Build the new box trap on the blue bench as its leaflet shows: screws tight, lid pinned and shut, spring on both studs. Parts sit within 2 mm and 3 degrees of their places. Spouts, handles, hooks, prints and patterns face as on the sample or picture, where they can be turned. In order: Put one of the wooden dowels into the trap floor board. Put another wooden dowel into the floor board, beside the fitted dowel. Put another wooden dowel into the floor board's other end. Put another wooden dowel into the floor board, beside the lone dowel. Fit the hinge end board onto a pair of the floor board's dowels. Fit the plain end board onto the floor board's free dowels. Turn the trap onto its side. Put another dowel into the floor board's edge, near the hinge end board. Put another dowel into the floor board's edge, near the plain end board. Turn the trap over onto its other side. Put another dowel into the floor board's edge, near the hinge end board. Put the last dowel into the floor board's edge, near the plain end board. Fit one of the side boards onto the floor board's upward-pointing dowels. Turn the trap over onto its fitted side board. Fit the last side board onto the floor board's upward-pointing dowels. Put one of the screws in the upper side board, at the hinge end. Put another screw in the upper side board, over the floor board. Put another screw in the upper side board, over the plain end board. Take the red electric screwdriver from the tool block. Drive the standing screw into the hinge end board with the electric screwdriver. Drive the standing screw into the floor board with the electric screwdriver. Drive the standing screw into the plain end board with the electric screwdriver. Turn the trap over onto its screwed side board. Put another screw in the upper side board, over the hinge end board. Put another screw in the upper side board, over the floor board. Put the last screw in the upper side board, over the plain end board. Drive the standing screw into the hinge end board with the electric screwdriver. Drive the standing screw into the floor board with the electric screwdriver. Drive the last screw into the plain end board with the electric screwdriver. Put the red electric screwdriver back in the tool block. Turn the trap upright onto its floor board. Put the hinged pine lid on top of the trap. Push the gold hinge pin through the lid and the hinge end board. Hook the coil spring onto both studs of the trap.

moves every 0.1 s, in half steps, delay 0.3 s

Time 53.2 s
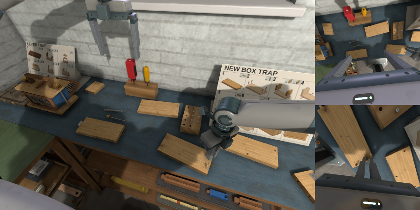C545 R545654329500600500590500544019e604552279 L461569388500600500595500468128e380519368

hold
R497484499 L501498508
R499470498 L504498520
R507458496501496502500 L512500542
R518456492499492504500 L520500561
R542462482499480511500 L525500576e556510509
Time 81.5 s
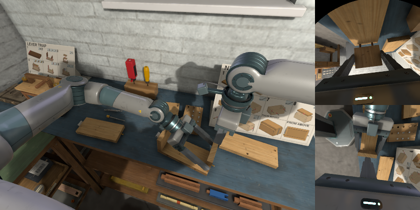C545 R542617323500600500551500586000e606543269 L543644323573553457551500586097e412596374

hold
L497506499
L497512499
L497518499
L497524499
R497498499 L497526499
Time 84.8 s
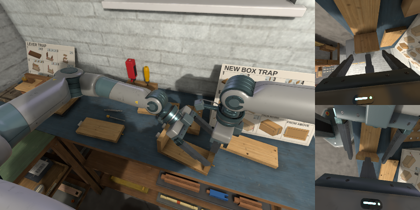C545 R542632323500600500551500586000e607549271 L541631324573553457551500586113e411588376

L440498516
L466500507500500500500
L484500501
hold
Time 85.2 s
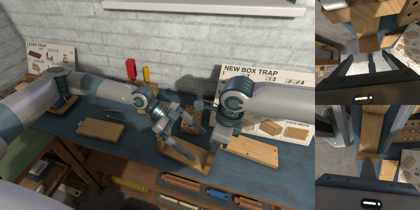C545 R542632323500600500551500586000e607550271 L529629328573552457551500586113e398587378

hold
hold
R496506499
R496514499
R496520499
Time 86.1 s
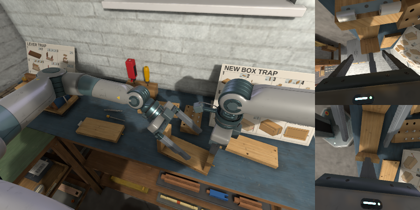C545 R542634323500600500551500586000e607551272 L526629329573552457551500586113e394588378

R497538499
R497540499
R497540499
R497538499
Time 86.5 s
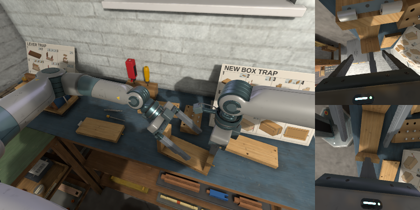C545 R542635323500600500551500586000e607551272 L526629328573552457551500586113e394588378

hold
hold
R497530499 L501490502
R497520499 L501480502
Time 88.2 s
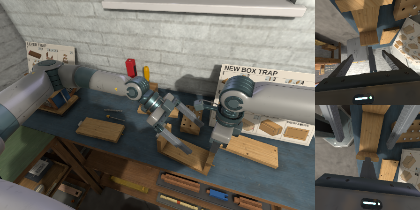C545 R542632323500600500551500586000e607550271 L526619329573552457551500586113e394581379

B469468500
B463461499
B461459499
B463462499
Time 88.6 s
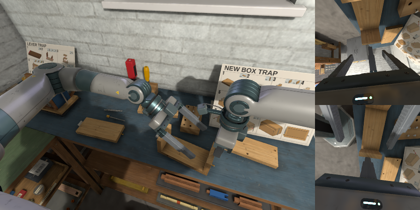C545 R545632317500600499551501586000e610550266 L529619322573552456551501586113e397581374

B469468499
B479478499
B490490500
hold
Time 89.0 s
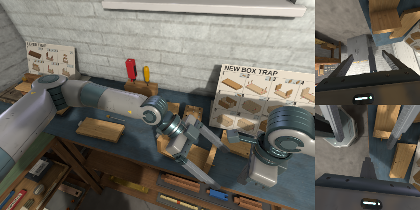C545 R557632294500600500552500586000e621550245 L541619300573553457551500586113e408581353

hold
hold
hold
hold
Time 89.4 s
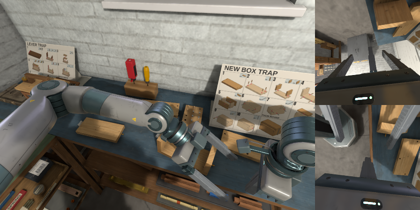C545 R559632290500600500552500586000e624550238 L543619296573552456551500586113e411581346

hold
hold
hold
hold
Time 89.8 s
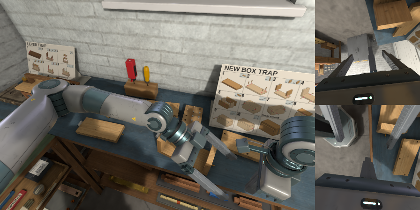C545 R560632290500600500552500586000e624550238 L543619295573552456551500586113e412581346

hold
hold
R510492505 L497500499508502497460
R523486513 L497502503518502496460
R550474530 L494506508536506494460
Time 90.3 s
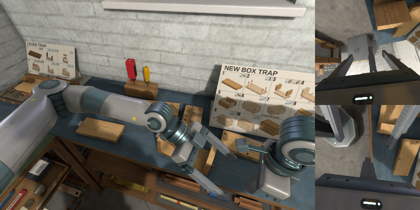C545 R559632290500600500552500586000e624550238 L543619296573552456551500586113e412581346

R573464543 L494508513552508493477
R592458554 L492512515570512494500
R596456554 L494514519578516495500
R578464543 L492514520583520497500
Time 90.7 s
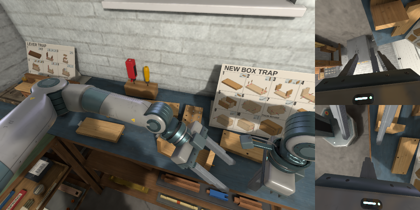C545 R563631292500600500552500586000e625550236 L543620296574555460552492585069e412578347

R554472530 L491512522585522501500e544444500
R528484516 L489512523585524507500e552430497
L489510523584524512500e563424494
R503496501 L489512523584526516500e575422485
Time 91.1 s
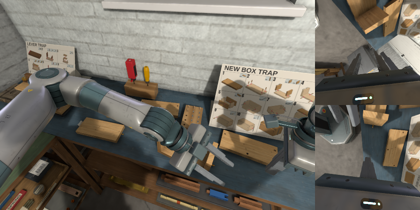C545 R578624301499600499552501586000e626549231 L542623299573565479558457569050e416570347

Re497498505 L489510523580526519500e580418480
L489510523580528526500
L487508523578528531500
L486510522575528536500
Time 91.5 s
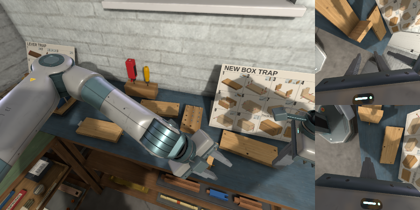C545 R582622303500600500552500586000e627548231 L541625303568573503569435532050e425559346

L484508522574528538500
L484508520572528543500e612412433
L484508520568528547500e615416421
L485506520563526549500
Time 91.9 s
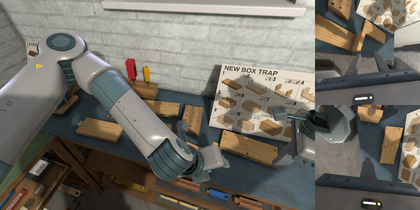C545 R582622304500600500552500586000e626548231 L539627307559576527581442490050e441544341

L485504518553522545500
L487502513540516537500
L490502508528510527500e547492465
L493500504e525504485
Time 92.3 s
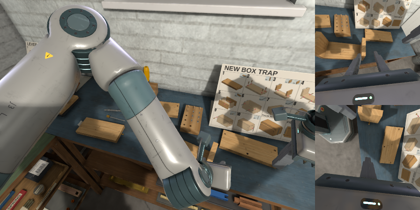C545 R582622303500600500552500586000e626548231 L537629311546574549587474458050e460530329

L494500502506502506500e508510499
hold
L497498499
hold
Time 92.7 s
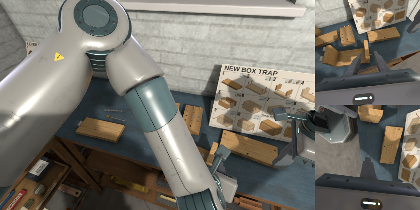C545 R582622303500600500552500586000e626548231 L536629313537571560586499449050e469526321

hold
R497498499 L503508508
L510522518
L517538532e493560530
L524548540e489574537
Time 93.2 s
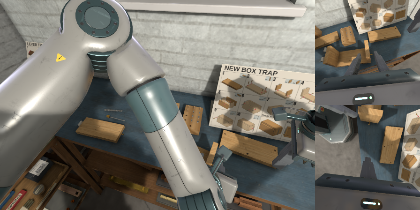C545 R582622303500600500552500586000e626548231 L536629313536571561586500449050e469526321

L526554546e491578535
L527554548
L522548541
L517538532
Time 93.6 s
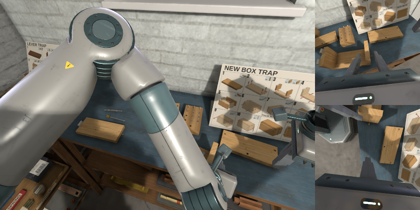C545 R582622303500600500552500586000e626548231 L539635317536571560586500449050e469533324

L509522520
L503510509
hold
L497498499500500500460
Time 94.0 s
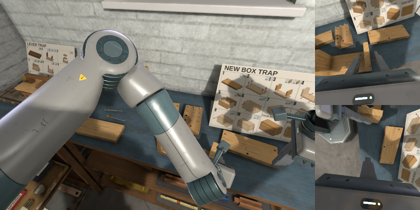C545 R582622304500600500552500586000e626548231 L543643325536571561586500449050e469542327

L497498499500500500460
L499498498500500500460
L499498498500500500481
hold
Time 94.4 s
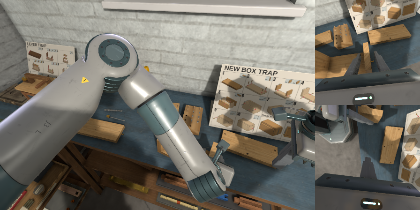C545 R582622304500600500552500586000e626548231 L544645326536571561586500449042e469544328

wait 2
L497484499
L497466499
L494444500499496496500
L487428504497492492500
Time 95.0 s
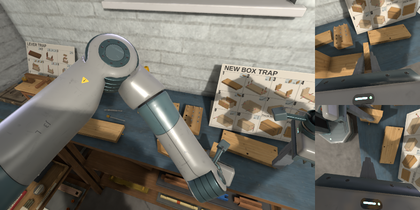C545 R582622304500600500552500586000e626548231 L544645326536571561586500449019e469544328

L475414513489478480500
L461406523481466468500
L452400533473454456500
L445396537469448451500e386478543
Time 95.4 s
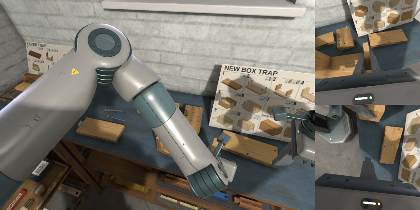C545 R582622304500600500552500586000e626548231 L543636327537571560587496451019e466539328

L444392540468446448500e382480538
L442392541466444448500e380482532
L438400542466444448500e377494531
L431412546464444449500e374506527
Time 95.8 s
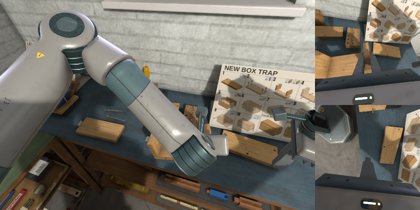C545 R582622304500600500552500586000e626548231 L536620332539571558592467479019e449534335

L423432553464444449500e369520525
L413452561462444449500
L406472565460444450500
L401490569460444450500
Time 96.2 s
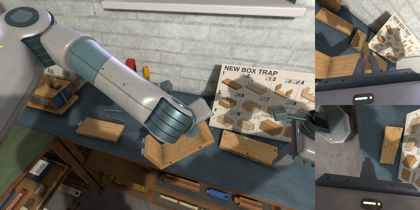C545 R582622303500600500552500586000e626548231 L526604339542571556578440518019e428532340

L404508566458444451500
L409526562459442453500e371580499
L419548555457444453500e390590493
L427568548457444453500e403596488
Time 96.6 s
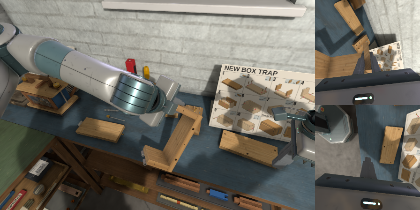C545 R582622304500600500552500586000e626548231 L512600349545571554550430551019e404540344

L437586540457444453500
L443600536455444454500
L448608532455444454500
L449610532452444453500e432610468
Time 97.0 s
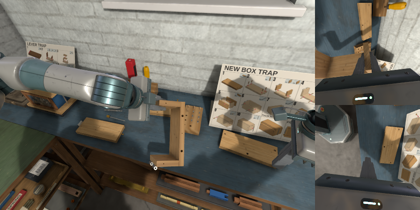C545 R582622304500600500552500586000e626548231 L497609360548571552503440580019e384555343

L449610532453444455500e435604463
L451606531454446456500e442594460
L458596525460454463500e454580463
L467584520469464470500e468566468
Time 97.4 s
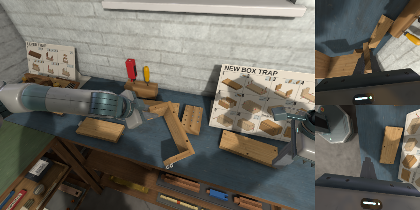C545 R582622304500600500552500586000e626548231 L489627366550571549462467586019e371574339

L479570511481478481500e480550477
L491558503e493540485
L497542499e499528492
L499528496e500520494
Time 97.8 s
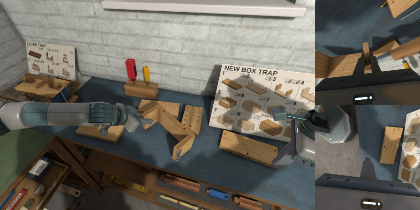C545 R582622304500600500552500586000e626548231 L482643371552571547436496577019e363588333

L499514496e501512496
Le499506498
L497500499500500500500
hold
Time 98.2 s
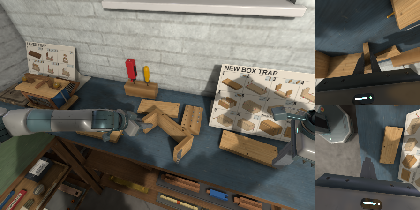C545 R582622304500600500552500586000e626548231 L482651371553571547434499575019e362594331

hold
hold
L499502498500500500531
hold
hold
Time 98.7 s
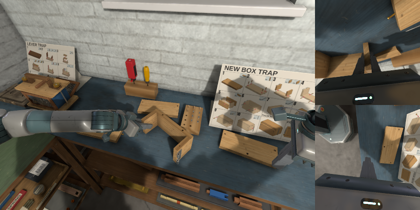C545 R582622304500600500552500586000e626548231 L482651371553571547434500576019e361595331

hold
hold
hold
hold
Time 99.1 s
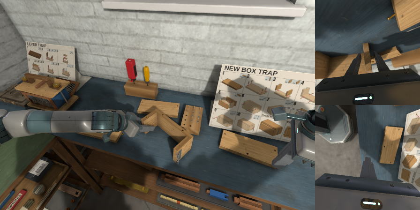C545 R582622304500600500552500586000e626548231 L482652371553571547434500576050e362595331

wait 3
R491502511500500500519 L494490494
R482506527500498500500 L487480485
R463512559500496500500 L475464477
R443518587500492500500 L465452470
R429524615500492500500e443498631 L459446465e461464486
R417528631502490499500e428502644 L456446464e459462484
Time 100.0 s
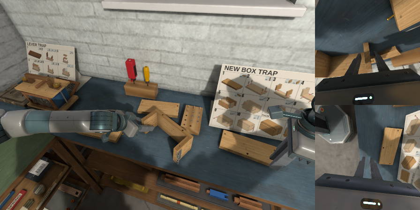C545 R581623306500600500551500586019e626548233 L481650370553571547434500575050e361594330

R414530639502490499500e416508646 L464454468e466468486
R412530639502490499500e406516641 L472464473e477478489
R412530641502490499500e398522636 L484476482e490486495
R412530641502490499500e389526628
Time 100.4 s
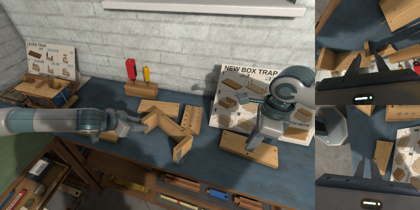C545 R569627326500600499547501588019e618548252 L474641365553570547434500575050e354589328

R412530641504490501500
R412530641504490501500
R414530641504490499500
R416530638502490499500 L501498497
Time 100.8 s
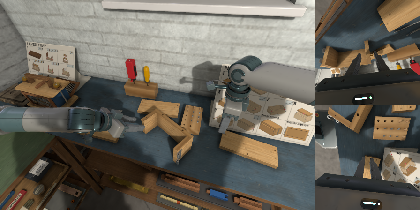C545 R555633349500600498542501591019e601551275 L471638362553571547434500575050e351586326

R422528627502490499500
R431524614504492499500
R447518587504494499500
R462512563
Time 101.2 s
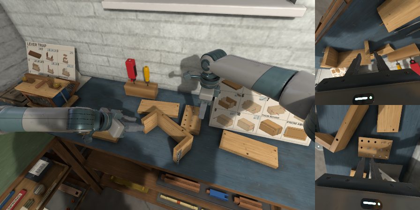C545 R540638373500600499536501593019e578558294 L471638362553571547434500575050e351586326

R480506536
R493502517
hold
hold
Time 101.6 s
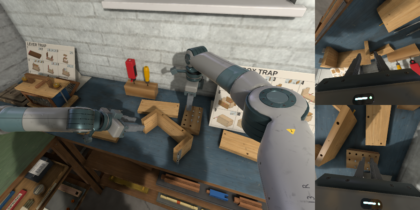C545 R531642388500600499533501594019e554565305 L471638363553571547434500575050e351586326

hold
R501498496
hold
hold
R504498492
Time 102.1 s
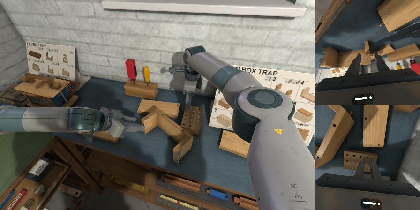C545 R530642390500600500533500594019e548566306 L471638362553571547434500576050e351586326

L503498497
R504498492
hold
hold
hold
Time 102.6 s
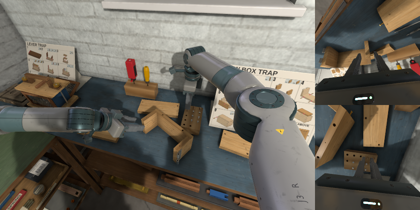C545 R531642390500600500533500594019e549566306 L471638362553571547434500576050e351586326

R503506495500498500500
R503514495
R501524496
R501528496e484516501
R501528496
R501522496
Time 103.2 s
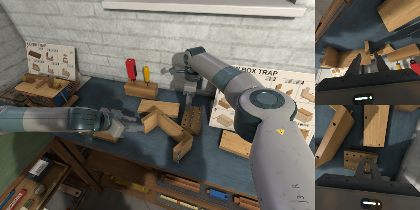C545 R531643389500600500532500595019e549567306 L471638362553571547434500576050e351586326

R501514496
R501506496
hold
hold
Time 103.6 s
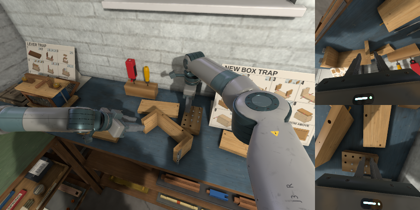C545 R531648389500600500532500595019e548569306 L471638362553571547434500576050e351586326

R500498494501500502481
hold
hold
hold
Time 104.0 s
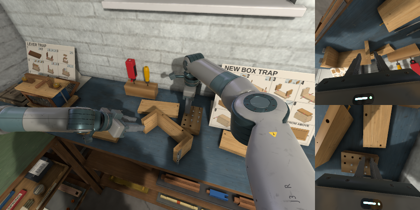C545 R531649390500600500532500595019e548569306 L471638362553571547434500576050e351586326

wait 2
R503484495
R503470495
R503448495
R499436490
